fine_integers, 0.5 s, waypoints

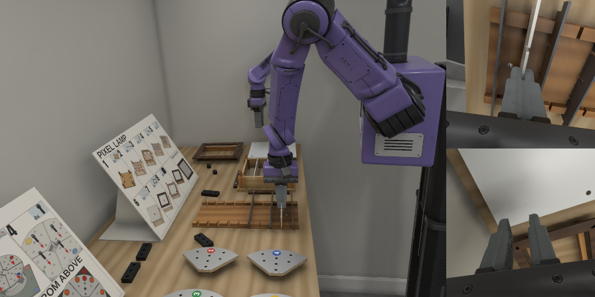R 531 -341 130, 0 0 -100, 0 100 0, 23. L 339 193 46, 0 0 -100, 99 17 0, 2. Base. Camera 169 1060 531, 34 -88 -33, -94 -33 -8
53130,-34059,13024,-39,31385,26,2313,33938,19302,4648,20247,24007,9,226,0,0,0

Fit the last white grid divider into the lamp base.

53065,-34034,13075,-38,31380,23,2313,34890,15045,13225,20289,23993,-9,26,10,-1,2
